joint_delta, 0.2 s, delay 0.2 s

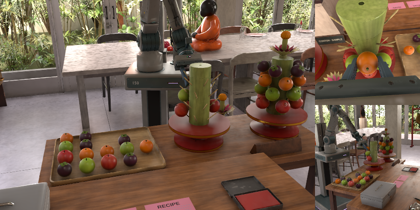R joints -17 18 15 134 35 -20 -28, 514 225 228, 67 23 -70, 32 -95 0, 46. Torso joints 513. Base. Camera 1686 184 590, -93 -8 -37, -8 100 -2

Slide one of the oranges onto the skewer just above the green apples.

R495499495497509508492531 B500500500
